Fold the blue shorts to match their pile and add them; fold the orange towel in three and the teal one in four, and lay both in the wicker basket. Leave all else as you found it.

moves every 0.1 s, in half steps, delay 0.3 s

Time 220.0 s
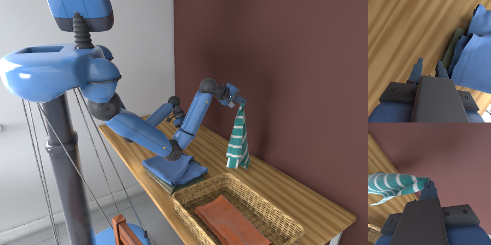C524 R571599538579542543545411504002e485640492 L505676595537589473440501420035e421662578

hold
hold
hold
R498494499 L500494500
R498486499e500488500 L500486500e502488501
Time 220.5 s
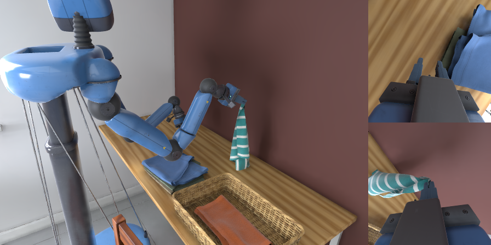C524 R571599538579543543545411504002e485640492 L505676595537589473440501420035e421662578

R500476500e498476499 L500476500e500474500
R500466500e498466499 L498468499e500464500
R498458499e500460500 L498460499e500460500
R498450499e504456501 L498450499e504458501
R500450500e506454502 L500448500e505458504
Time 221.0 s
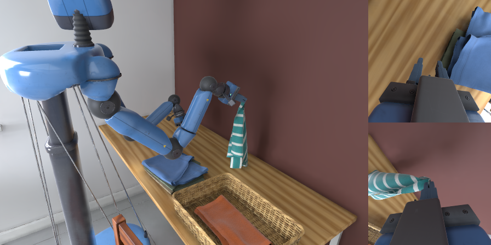C524 R571595538579543543545411504002e485635492 L505672595537589473440500420035e422657579

R500456500e502458501 L500456500e504460501
R500460500e500462500 L500460500e500460500
R500460500e500462500 L500460500e500460500
R498460499e498462499 L498462499e500460500
R498460499e500462500 L498462499e500460500
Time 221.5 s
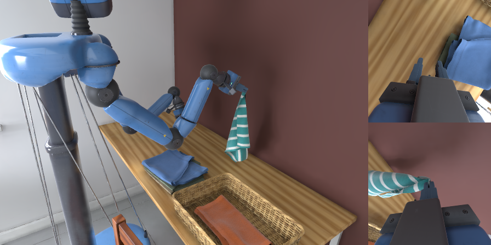C524 R571582538579543543545411504002e486623492 L505659595537589473440500420035e422646579

R498462499e498462499 L500462500e500460500
R500460500e500460500 L500460500e502460501
R500460500e500462500 L500462500e500460500
R500460500e500460500 L500460500e500460500
R500458500e500460500 L498458499e500460500
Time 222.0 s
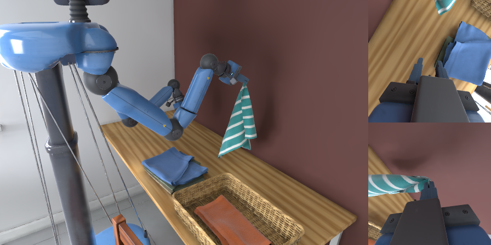C524 R571571538579543543545411504002e486612492 L505648595537589473440500420035e422634579

R499458498e500460500 L498458499e502460501
R499460498e500462500 L500460500e500460500
R500460500e500460500 L500460500e502460501
R500460500e500460500 L500460500e500460500
R500458500e500460500 L500460500e500460500
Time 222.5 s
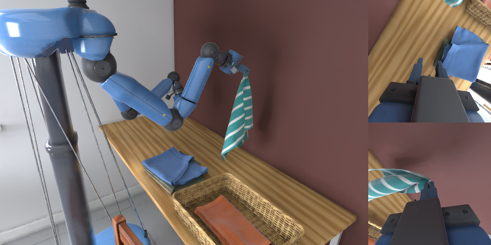C524 R571560538579543543545411504002e486600492 L505637595537589473440500420035e422623579

R498460499e498462499 L498460499e500460500
R498462499e498462499 L498462499e500460500
R498468499e495466496 L500470500e496462499
R500478500e493474496 L500480500e497468497
R500488500 L498488499e498484499
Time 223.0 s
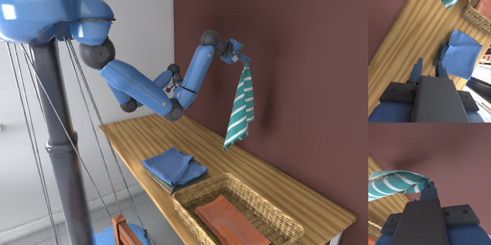C524 R571549538579543543545411504002e486589492 L505626595537589473440500420035e422612579

hold
hold
hold
hold
hold
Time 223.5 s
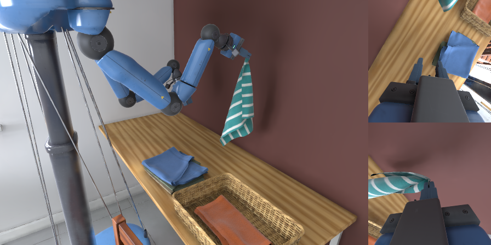C524 R571545538579543543545411504002e485586492 L505622595537589473440500420035e421608578

R498498499
hold
hold
hold
hold
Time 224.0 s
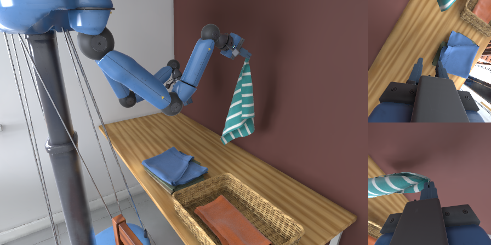C524 R571545538579543543545411504002e485586492 L505622595537589473440501420035e422608578

hold
hold
hold
hold
hold
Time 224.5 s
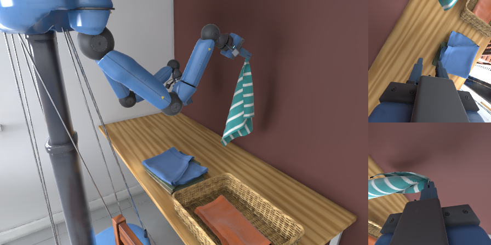C524 R571545538579543543545411504002e485586492 L505622595537589473440501420035e422608578

hold
hold
hold
hold
hold
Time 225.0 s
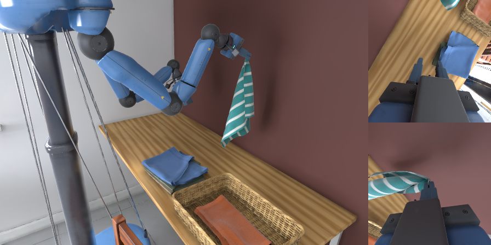C524 R571545538579543543545411504002e485586492 L505622595537589473440501420035e422608578

hold
hold
hold
hold
hold
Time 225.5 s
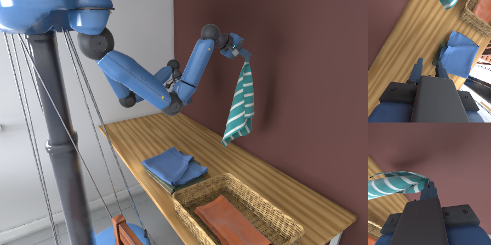C524 R571545538579543543545411504002e485586492 L505622595537589473440501420035e422608578

hold
hold
hold
hold
hold
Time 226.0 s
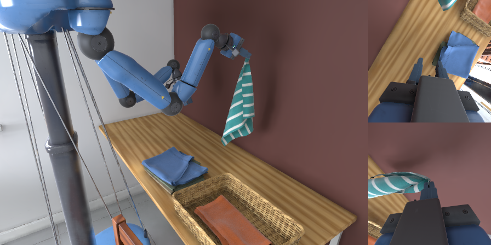C524 R571545538579543543545411504002e485586492 L505622595537589473440501420035e422608579

hold
hold
B499502501
B498507502
B496513504
L497500503 B494519506
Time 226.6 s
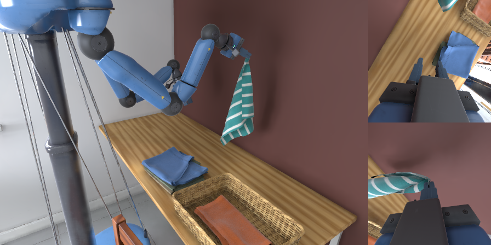C524 R571545538579543543545411504002e485586492 L505622595537589473440501420035e421608579

B491525508
B489530509
R494496507499500498500 B488534510
B487538512
R498500499 B486541513
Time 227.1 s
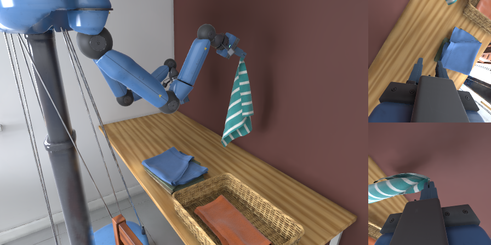C524 R565545550578543545545411505002e478586504 L497622606537589474442501419035e412608589

B485544514
R498498501 B484546514
B483548515
B483548515
B483549516
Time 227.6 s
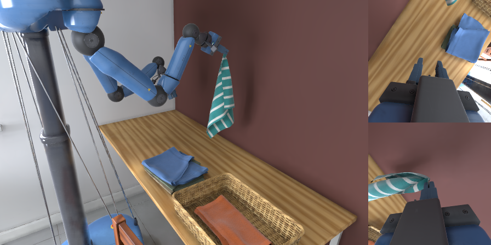C524 R548545578576542549544411508002e462586528 L478622630539589476446501416035e393608610

B483548515
B484547515
B484545514
B485543514
B486539512
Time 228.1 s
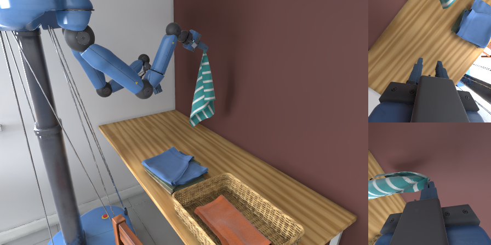C524 R525545610573542553544411510002e443586555 L452622658540589478451500413035e369608633

B488535511
B490531510
B491527509
B493522507
B494516505
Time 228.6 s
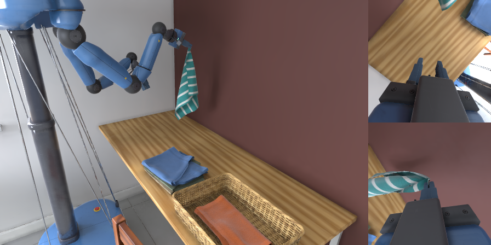C524 R505545636571542557543411513002e427586576 L430622680541589480455500411035e349608649

B496510503
hold
hold
hold
hold
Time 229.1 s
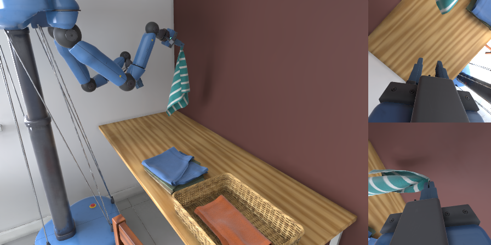C524 R496545646570542558543411514002e421586583 L420622689542589481457500410035e342608655

hold
hold
hold
hold
hold
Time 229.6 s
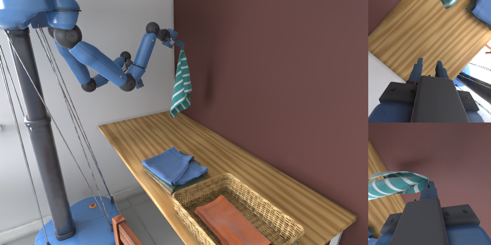C524 R498545645569542558543411513002e421586582 L421622688541589481457501410035e342608655

hold
hold
hold
hold
hold
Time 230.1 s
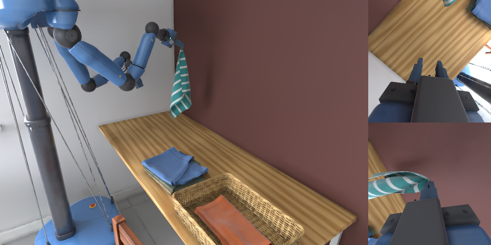C524 R497545645570542558543411513002e421586583 L421622688541589481457501410035e342608655

hold
hold
hold
hold
hold
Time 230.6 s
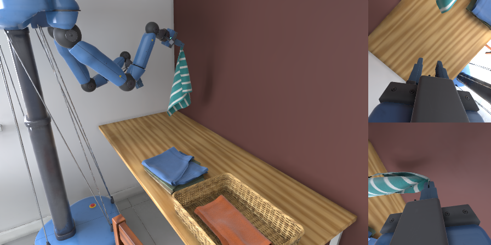C524 R497545645570542558543411513002e421586583 L421622688542589481457501410035e342608655

hold
hold
hold
hold
hold
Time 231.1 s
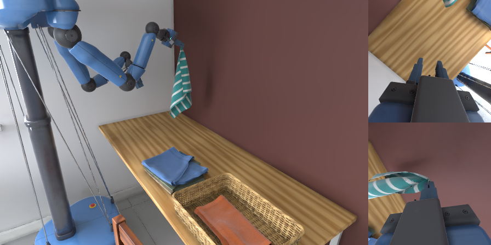C524 R497545645570542558543411513002e421586583 L421622688541589481457501410035e342608655

hold
hold
hold
hold
hold
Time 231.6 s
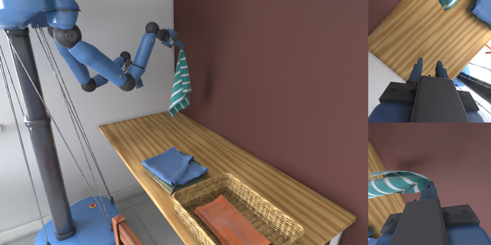C524 R497545645570542558543411513002e421586583 L421622688541589481457501410035e342608655

hold
hold
hold
hold
hold
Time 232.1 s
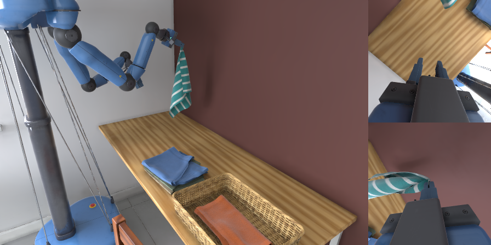C524 R497545645570542558543411513002e421586583 L421622688541589481457501410035e342608655

hold
hold
hold
hold
hold
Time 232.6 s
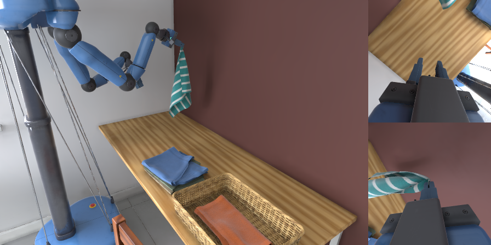C524 R497545645570542558543411513002e421586583 L421622688541589481457501410035e342608655

hold
hold
hold
hold
hold
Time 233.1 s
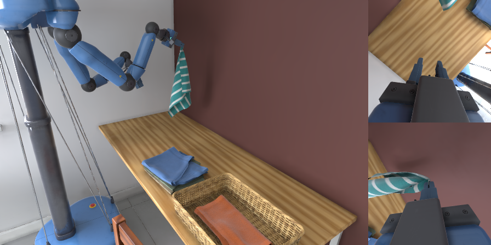C524 R497545645570542558543411513002e421586583 L421622688541589481457501410035e342608655

hold
hold
hold
hold
hold
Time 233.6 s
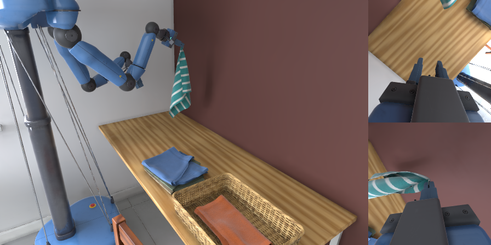C524 R497545645570542558543411513002e421586583 L421622688541589481457501410035e342608655

hold
hold
hold
hold
hold
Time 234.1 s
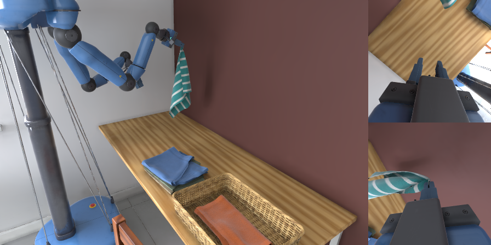C524 R497545645570542558543411513002e421586583 L421622688541589481457501410035e342608655

hold
hold
hold
hold
hold
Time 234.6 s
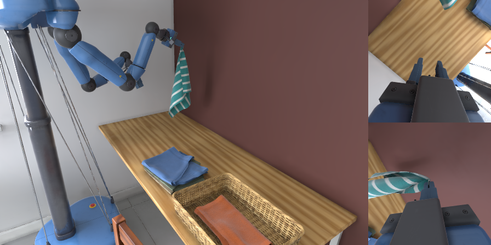C524 R497545645570542558543411513002e421586583 L421622688541589481457501410035e342608655

hold
hold
hold
hold
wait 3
R495498496500502500500 L504504495497500495500
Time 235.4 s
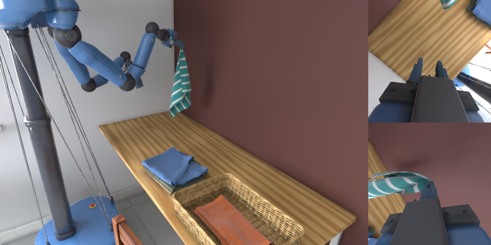C524 R497545645570542558543411513002e421586583 L421622688541589481457501410035e342608655

R489498495500506500500 L507510490496500491503
R481498493500508500500 L509514484493500488500
R477496492500510500500 L512518479490502483504
R476494489500510500500 L517518478491502481500
R476494489500510500500 L517518476491500481500
R478496490500510500500 L517514476491502481500
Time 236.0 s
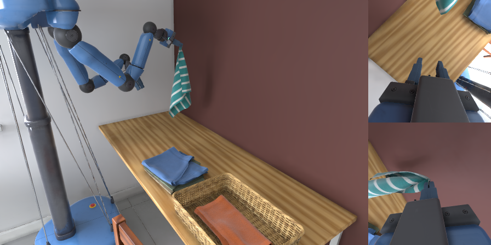C524 R494545644573542554544411511002e419587584 L423625685550583476456500410039e338610652

R480496490500512500500 L517514476491502481503
R479496492501512498500 L519512476491500481500
R479496492498510499500 L519510476490500483500
R480496490498510499500 L519506476491502481500
R480496490500512500500 L519504476491502481503
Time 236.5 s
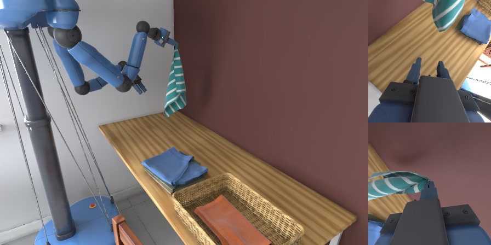C524 R488543641578542546544411506002e414589586 L429630678564571469456500410042e333611647

R480498490500512500500 L521502477491502481500
R482496491500510500500 L521500477491502481500
R481494493500510500500 L524498476490500483500
R481494493500510500500 L525496476490500483500
R481496493501508498500 L531494478491502481500
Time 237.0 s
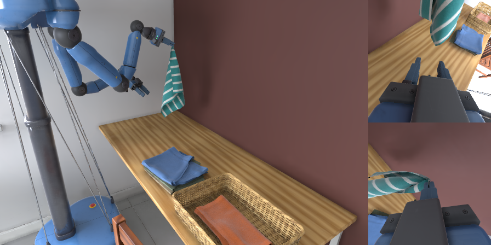C524 R482543638582542538545411502002e411589589 L434631672574555462454500411045e330612645

R482496491501508498500 L535492479491502481503
R483496493500508500500 L538492482490500483500
R485496494500508500500 L538494484490500483504
R485496494500508500500 L539494486492500483500
R485498494500508500500 L539492486492500485500
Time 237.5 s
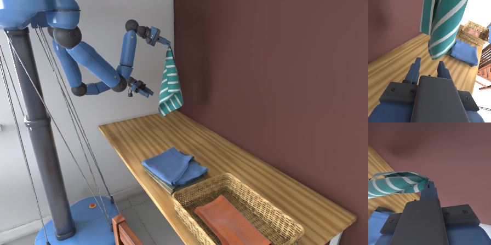C524 R477542636585542531545411498002e407589591 L444629665582538457454500411045e331612644

R487496494500508500500 L539492486492500485500
R487496494500506500500 L537492488492502485500
R491498495500504500500 L529492492495502488500
R495498496500504500500 L521494493496500493500
R496498499 L512496495
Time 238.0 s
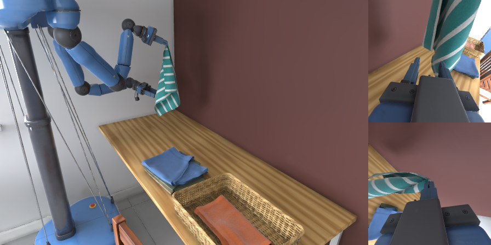C524 R473541635587542525545411495002e404589593 L455628662586521454453500412049e336611647

hold
hold
hold
hold
hold
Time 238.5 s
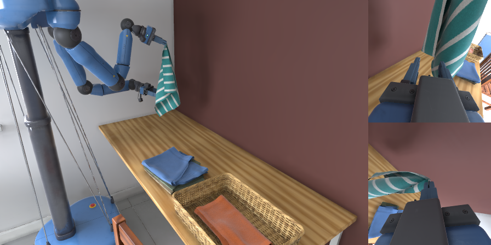C524 R472541634588542523545411494002e404589594 L458627661587518453453500412049e338610647

hold
hold
hold
hold
hold
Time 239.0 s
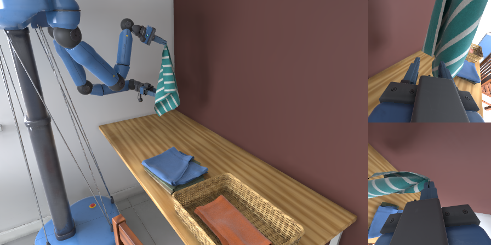C524 R472541634588542523545411494002e404589594 L458627661587518453453500412049e338610647

hold
L506500500
L511502497
L518504495
L523506494
L526504491
L524504488
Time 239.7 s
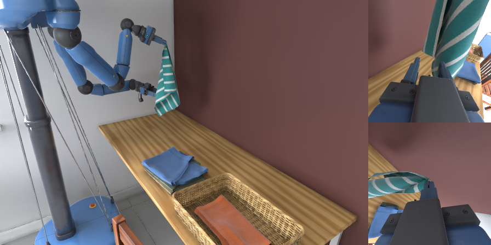C524 R472541634588542523545411494002e404589594 L459627660587518453453500412049e340610648

L524504490
L522504488
L519506485
L515506483
L509504482
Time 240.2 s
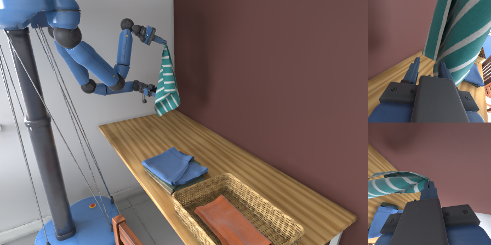C524 R472541634588542523545411494002e404589594 L467629658587518453453500412049e345608649

L506500487
L502500492
hold
L498500499
hold
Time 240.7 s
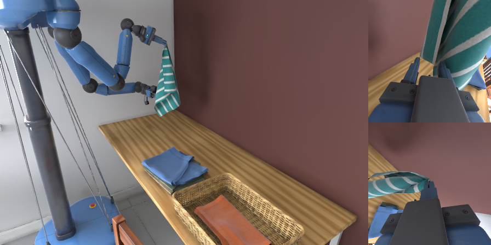C524 R472541634588542523545411494002e404589594 L470630654587518453453500412049e347608649

hold
hold
hold
hold
hold
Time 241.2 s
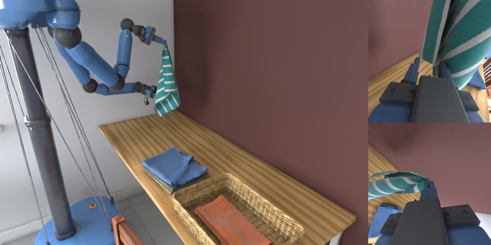C524 R472541634588542523545411494002e404589594 L470630654587518453453500412049e347608648

L500500500
L505502497500498500500
L510502494500496500500
L514504494500494500500
L519506493500492500500
L519504491500488500500
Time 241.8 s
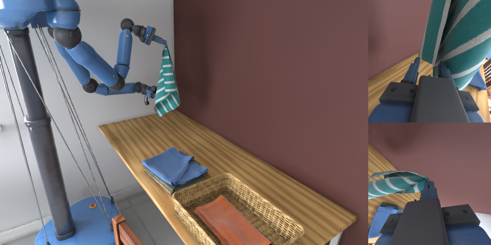C524 R472541635588542523545411494002e404589594 L471631653587518455454500411049e347608648

L517502492500484500500
L514502494500484500500
L512502493500484500500
L507500496501486498500
L503500497501490498491
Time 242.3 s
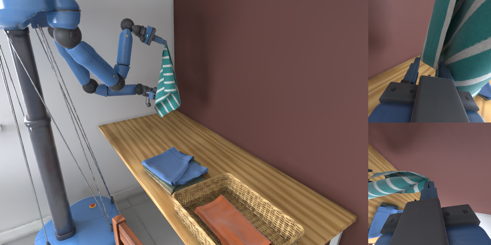C524 R472541634588542523545411494002e404589594 L476632651592518465465500406049e347608646

L501500496500490500500
L499500496500488500483
L499500498500488500500
L499500498500488500475
L499500496500488500500
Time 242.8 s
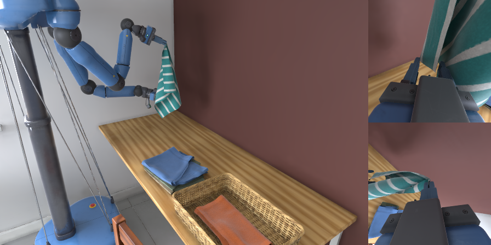C524 R472541634588542523545411494002e404589594 L477632650596517477476500403049e345609643

L499500496500488500490
L499498498500492500490
L499498498500494500494
L499498498500494500500
L499498496500494500493
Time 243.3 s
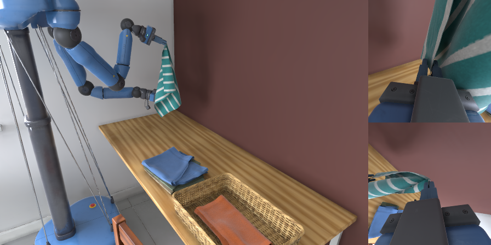C524 R472541634588542523545411494002e404589594 L477632649598517487486500401014e342610641

L499500498500494500500
L499500498500494500494
hold
hold
hold
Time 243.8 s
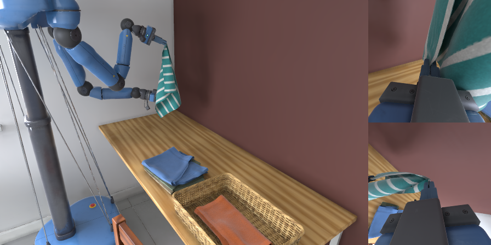C524 R472541634588542523545411494002e404589594 L477632649598517492492500400006e341610640

L500500500500500500490
hold
hold
hold
hold
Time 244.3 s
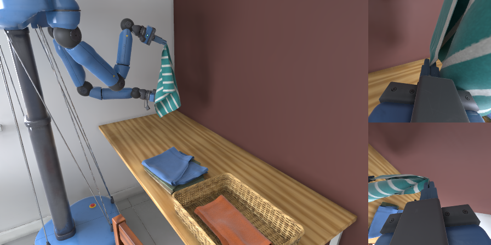C524 R472541634588542523545411494002e404589594 L477632649598517493493500400005e341610639

hold
hold
hold
hold
hold
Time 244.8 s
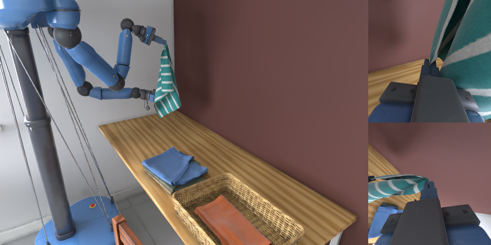C524 R472541634588542523545411494002e404589594 L477632649598517493493500400005e341610639

hold
hold
hold
hold
hold
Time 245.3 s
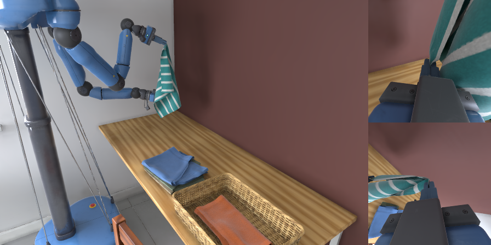C524 R472541634588542523545411494002e404589594 L477632649598517493493500400005e341610639

hold
hold
hold
hold
hold
